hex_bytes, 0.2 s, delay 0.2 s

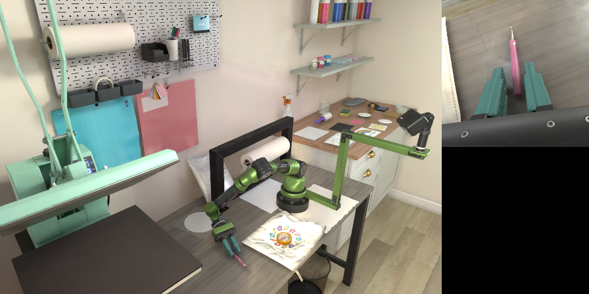R 34 943 1009, 45 46 -77, -86 0 -50, 26. Camera 1721, -1 41 91, 100 2 0

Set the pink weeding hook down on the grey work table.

85880884B80459680BB9B
